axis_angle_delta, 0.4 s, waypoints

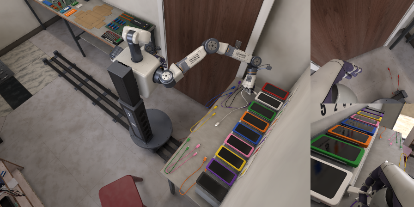R 393 -707 920, -3 -40 -91, -100 7 0, 0, tips 17 42 106, 20 49 108, 7 45 62, -10 43 56, -22 42 51. L 364 64 785, -50 -44 -74, -86 21 46, 96, tips 15 12 123, 21 -106 124, 4 -106 125, -13 -107 122, -28 -104 102. Base. Camera -589 -728 2104, 39 39 -84, 59 -80 -10

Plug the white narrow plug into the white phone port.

right position: 0.1 -0.1 -0.3; rotation: -0.78 0.08 -0.62 4.0; thumb: 0.6 2.7 -2.4; index: 0.7 -2.6 -2.7; middle: 0.0 0.0 0.1; ring: 0.0 0.0 0.0; little: 0.0 0.0 0.0
left position: 0.0 0.0 0.0
base: 0.0 0.0 0.0
